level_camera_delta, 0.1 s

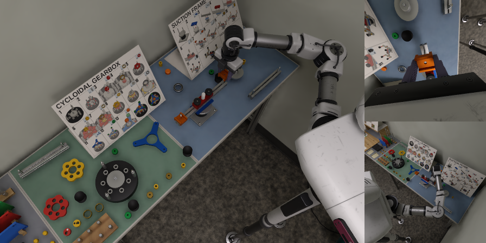R 194 1050 760, 0 100 -1, 70 0 -72, 40. Base. Camera 1227, 1 89 45, 100 -1 0

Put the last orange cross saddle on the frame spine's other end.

R500515500500500500462
